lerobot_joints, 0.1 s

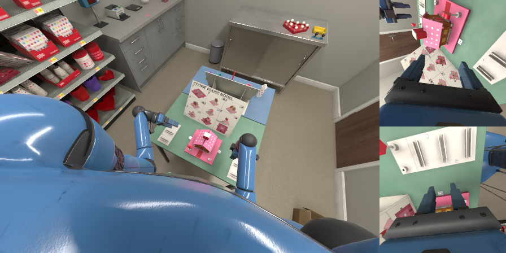R joints -8 -4 109 0 -105 -72, 403 -170 125, 0 1 -100, -99 17 0, 36. L joints 33 4 96 54 -109 -18, 449 252 193, 22 -77 -60, 10 63 -77, 80. Torso joints 805. Base. Camera 92 20 913, 46 15 -87, 31 -95 0
{"right_j1.pos": -7.8, "right_j2.pos": -4.2, "right_j3.pos": 108.7, "right_j4.pos": 0.4, "right_j5.pos": -104.7, "right_j6.pos": -72.4, "right_grip.pos": 38, "left_j1.pos": 32.9, "left_j2.pos": 3.9, "left_j3.pos": 96.0, "left_j4.pos": 54.0, "left_j5.pos": -109.4, "left_j6.pos": -17.8, "left_grip.pos": 85, "t1.pos": 805.1, "forward.pos": 0.0, "left.pos": 0.0, "turn_left.pos": 0.0}

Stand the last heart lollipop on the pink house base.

{"right_j1.pos": 0.8, "right_j2.pos": 1.4, "right_j3.pos": 102.3, "right_j4.pos": -0.2, "right_j5.pos": -103.6, "right_j6.pos": -81.1, "right_grip.pos": 38, "left_j1.pos": 32.9, "left_j2.pos": 3.9, "left_j3.pos": 96.0, "left_j4.pos": 53.9, "left_j5.pos": -109.4, "left_j6.pos": -17.8, "left_grip.pos": 85, "t1.pos": 805.1, "forward.pos": 0.0, "left.pos": 0.0, "turn_left.pos": 0.0}
